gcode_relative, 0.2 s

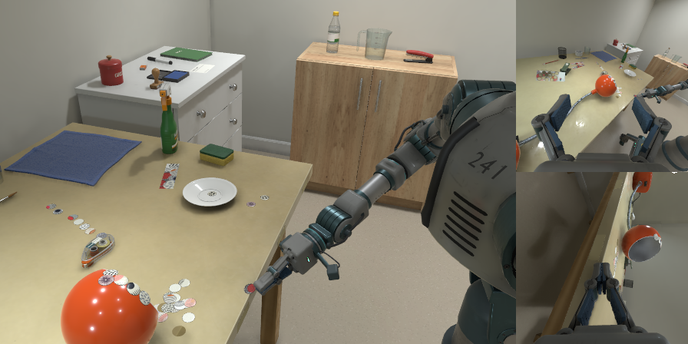R 383 -159 11, 62 71 -33, 23 24 94, 0. L 460 414 359, 53 -82 -22, -80 -57 19, 96. Base. Camera 273 540 685, 16 -86 -49, -98 -19 2

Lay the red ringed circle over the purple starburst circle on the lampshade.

T1 G91 G1 X0.4 Y0.4 Z3.9
